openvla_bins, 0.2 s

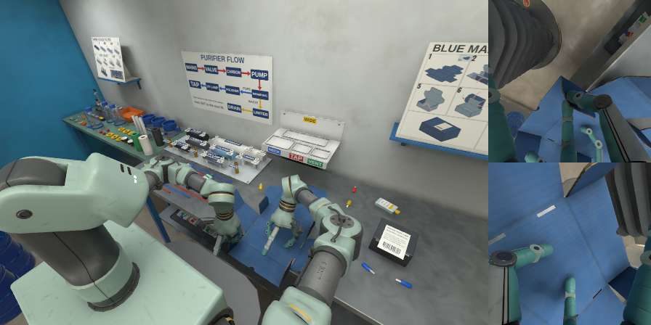R 124 313 844, -21 95 22, -98 -22 -1, 114, tips 0 -37 142, 97 56 127, -38 23 142. L -52 291 819, 7 80 60, -53 -47 70, 69, tips 0 3 144, 98 -57 127, -7 -8 140. Base. Camera 784, -8 -80 -59

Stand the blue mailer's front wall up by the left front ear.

128 128 128 128 128 128 224 128 128 128 128 128 128 128 128 128 137 115 134 128 128 128 121 128 128 128 128 128 128 128 128 128 128 128 128
